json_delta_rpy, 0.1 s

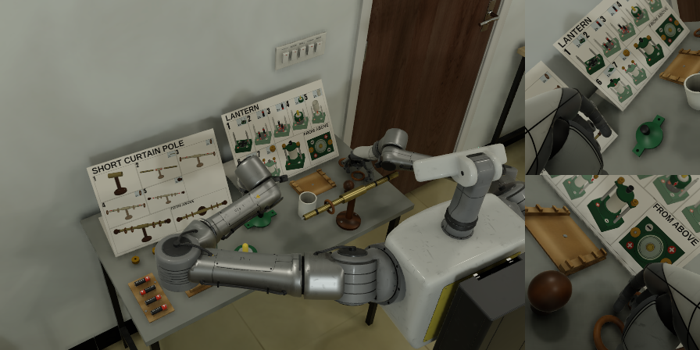R 711 -253 11, 0 0 -100, 90 43 0, 39, tips 13 13 128, 16 89 129, 7 47 80, -11 43 71. L 592 225 201, -7 -3 -100, -96 26 6, 38, tips 13 -13 128, 16 -89 129, 7 -47 80, -11 -44 71. Base. Camera -489 763 1441, 65 -34 -68, -45 -89 1

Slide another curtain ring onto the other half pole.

{"left": {"position": {"x": 7.7, "y": 25.6, "z": -0.8}, "rotation": {"roll": -0.2, "pitch": 0.2, "yaw": -2.6}, "grip": 0.38}}
